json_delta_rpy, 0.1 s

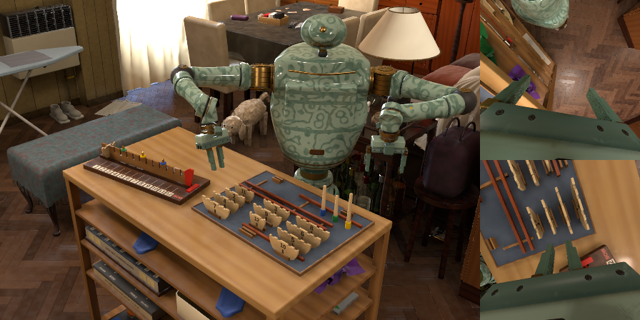R 492 -355 141, 22 19 -96, 67 -74 0, 23. L 371 234 94, 0 0 -100, 0 100 0, 110. Base. Camera 2096 -94 1016, -88 -10 -47, -11 99 -1

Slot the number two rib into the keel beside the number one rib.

{"right": {"position": {"x": 6.9, "y": 13.1, "z": -11.3}, "rotation": {"roll": 0.1, "pitch": 0.1, "yaw": 2.1}}}
